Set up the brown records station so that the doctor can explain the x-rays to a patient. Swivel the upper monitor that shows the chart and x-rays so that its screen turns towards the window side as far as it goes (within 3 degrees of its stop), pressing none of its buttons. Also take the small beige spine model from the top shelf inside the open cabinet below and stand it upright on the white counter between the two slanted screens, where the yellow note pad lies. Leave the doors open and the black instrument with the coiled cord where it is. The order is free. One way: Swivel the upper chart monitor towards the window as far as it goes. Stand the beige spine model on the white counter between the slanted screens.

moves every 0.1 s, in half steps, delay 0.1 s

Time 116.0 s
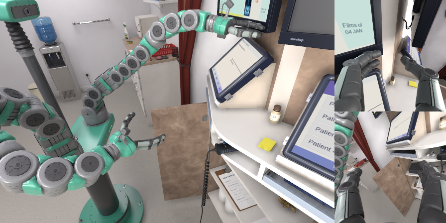C533 R473603380557507582574538444124t500429646i512570647m488570647e379564330 L573537418584516448448500415045t500532645i512471647m488469646e467560478

R522522486493506498500t500507500i500497500m500497500 L471506515
R526528482493506498500t500507502i500494501m500494501 L464508515i500501500
R533534477490508497500t500498500i500498500m500498500 L455504520i500507499
R539540472490508497500t500499499i500497499m500497499 L452506522t500503500i500505498m500497500
R542546470489510496500t500500498i500499499m500499499 L447508526t500509500i500497499m500492500
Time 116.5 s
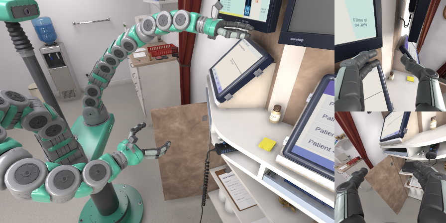C533 R480610375562511578572532438105t500438647i512560647m488560647e384567327 L564538422584517448447500415048t500532645i512465647m488469646e452548482

R549552469488510497500t500509501i500494501m500494501 L438510531t500514500i500489499m500487500
R554556468486512498500t500501500i500500499m500500499 L430512534t500517500i500484500m500483500
R563562464483514498500t500499500i500501500m500501500 L424514536t500518500i500482500m500482500
R568566460482514496500t500497499 L420518534t500518500i500482500m500481500
R572568459482514499500 L426516532t500518500i500482500m500482500
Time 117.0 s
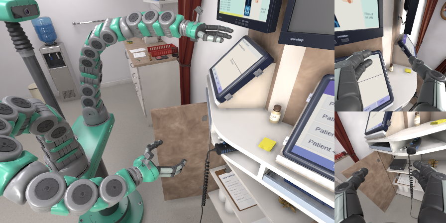C533 R495625366569518570567521429101t500440646i512558647m488558647e393575322 L547541432584516448447500415088t500553646i512448647m488448647e429536481

R576572461482516499500 L437518526t500518500i500483500m500483500
R579570464482514499500 L449512522t500511500
R580568466483514501500 L461514518i500493500m500492500
R582568469484514502500 L477506510t500503500i500497500
R583566476484514502500 L492504503
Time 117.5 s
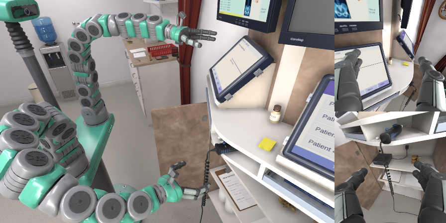C533 R515643355575528559559510420103t500440646i512559647m488559647e409585320 L533545438584516448447500415126t500573646i512427647m488426647e413530488

R587566478484514502500
R589566484487512503500
R591564490490510503500
R593560496491510502500
R595562505492510503500
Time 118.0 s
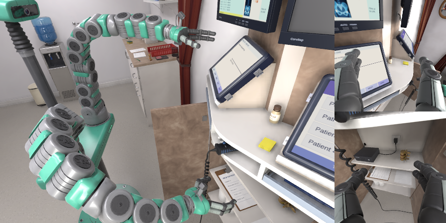C533 R538660350579536550553502415103t500440646i512559647m488559647e431596325 L533545438584517448447500415126t500575646i512426647m488426647e412530488

R595558512494510502500e595542550
R593560516497512502500
R593562522498514501500
R591564523498516501500
R588564525500518500500
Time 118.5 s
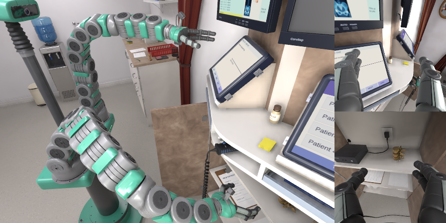C533 R562676353582539542545500411103t500440646i512559647m488559647e456608338 L533545438584517448447500415126t500575646i512426647m488426647e412530488

R587566524499520498500
R586568526499522498500
R584562523499522496500
R578562525501520494500e560582580
R573556522501520492500e552584571
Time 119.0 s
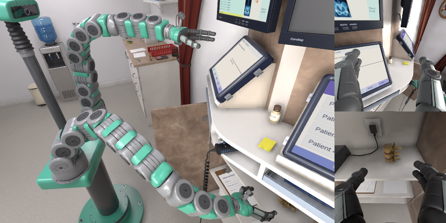C533 R585693359588538529531500405103t500440646i512559647m488559647e475627359 L533545438584517448447500415126t500575646i512426647m488426647e412530488

R566550522503516490500e543586568
R556538517504512489500 L500500500
R545526516503508488500e524570537
R526512508
hold
